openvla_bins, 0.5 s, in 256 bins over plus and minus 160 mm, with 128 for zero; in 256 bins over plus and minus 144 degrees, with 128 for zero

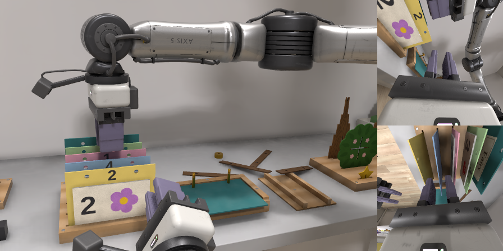R -136 27 570, -3 96 29, -40 -27 87, 24. L -35 97 457, -23 -50 84, 47 -81 -36, 16. Base. Camera 343, 4 -96 -28

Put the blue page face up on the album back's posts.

128 130 129 128 130 129 65 186 125 177 142 133 122 42 128 128 128
